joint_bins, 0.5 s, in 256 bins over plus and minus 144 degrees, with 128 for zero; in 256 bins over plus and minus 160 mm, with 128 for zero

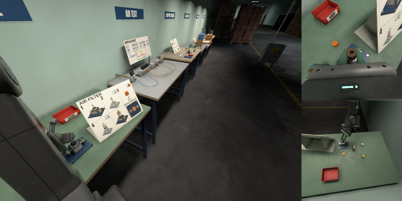R joints 5 28 126 -118 27 -34, 507 -96 126, 55 -44 -71, -62 -78 0, 25. Torso joints 479. Base. Camera -113 -68 677, 51 -63 -58, -77 -63 0

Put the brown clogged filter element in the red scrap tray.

125 123 126 144 128 113 0 128 128 128 128
